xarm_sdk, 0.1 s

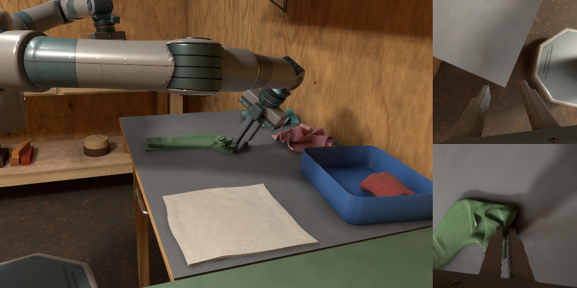R 659 -297 821, -20 47 -86, 34 -79 -51, 8. L 443 168 940, 9 -24 -97, -94 -34 0, 50. Base. Camera 76 -1135 1203, 48 80 -35, 86 -51 3
right.set_servo_cartesian([659.5, -297.4, 820.9, -149.4, 0.1, 23.0])
right.set_gripper_position(56)
left.set_servo_cartesian([442.6, 168.3, 939.6, -180.0, -14.7, -70.1])
left.set_gripper_position(334)
base.move(0.0, 0.0, 0.0)

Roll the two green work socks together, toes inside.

right.set_servo_cartesian([660.9, -298.2, 818.2, -149.8, 0.0, 23.0])
right.set_gripper_position(57)
left.set_servo_cartesian([442.6, 168.3, 939.7, -180.0, -14.8, -70.1])
base.move(0.1, 0.1, 0.0)
